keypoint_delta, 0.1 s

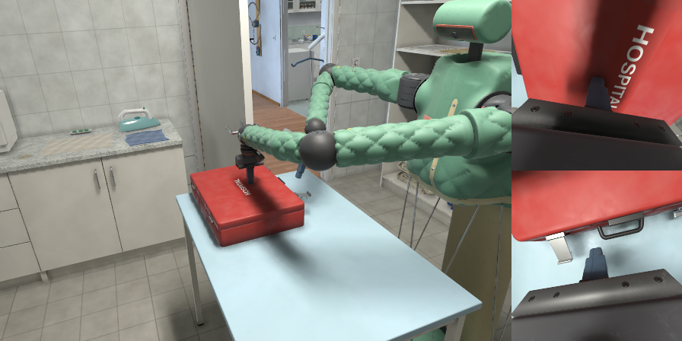R 154 670 1428, -34 93 -12, -36 -1 93, 0. L -52 690 1434, -1 100 0, -93 0 -36, 0. Base. Camera 808, -2 41 91, 100 4 0

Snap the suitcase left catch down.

R513503460500501500500501500 L501514500497499498505499501
